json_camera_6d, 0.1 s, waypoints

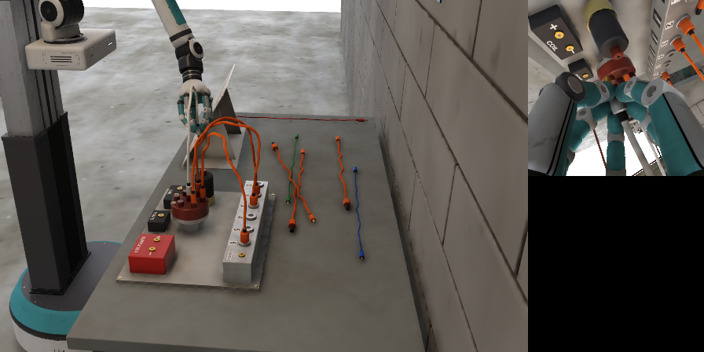R -201 -147 1771, 14 96 -26, 19 -28 -94, 16, tips 0 -14 145, 12 -3 146, 10 13 146, -10 14 146, -12 -3 146. Base. Camera 832, 0 -91 -42
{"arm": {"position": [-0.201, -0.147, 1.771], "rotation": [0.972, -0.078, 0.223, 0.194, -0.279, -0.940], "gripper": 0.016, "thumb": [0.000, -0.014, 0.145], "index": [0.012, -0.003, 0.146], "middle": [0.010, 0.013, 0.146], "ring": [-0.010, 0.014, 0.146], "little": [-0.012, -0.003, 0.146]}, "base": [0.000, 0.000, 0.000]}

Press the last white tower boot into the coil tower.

{"arm": {"position": [-0.198, -0.144, 1.771], "rotation": [0.973, -0.072, 0.221, 0.194, -0.272, -0.943], "gripper": 0.001, "thumb": [0.000, -0.007, 0.142], "index": [-0.012, 0.004, 0.129], "middle": [-0.011, -0.001, 0.131], "ring": [0.010, -0.001, 0.131], "little": [0.012, 0.008, 0.126]}, "base": [-0.002, 0.000, 0.000]}
